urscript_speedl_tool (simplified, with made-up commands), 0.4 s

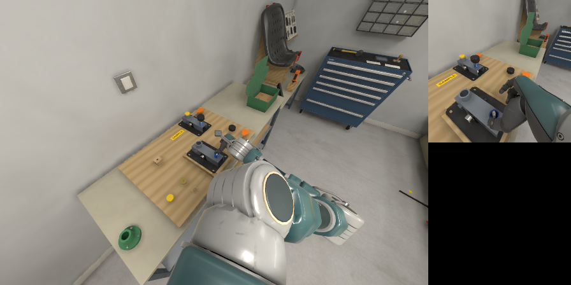R 25 577 477, -51 83 21, 37 -1 93, 43, tips 15 7 124, 15 86 125, 6 45 69, -10 41 61, -22 40 54. Base. Head -68 49. Camera 750, 0 75 66, 100 0 0

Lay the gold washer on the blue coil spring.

speedl(in_tool([0.010, 0.000, -0.016, 0.00, 0.00, 0.00]), a=5)
rq_move(125)
set_thumb([0.000, 0.000, 0.000])
set_index([0.000, 0.000, 0.000])
set_middle([0.000, -0.002, 0.008])
set_ring([0.000, -0.003, 0.012])
set_little([0.002, 0.000, 0.012])
set_base([0.000, 0.000, 0.000])
set_head([0.00, 0.00])
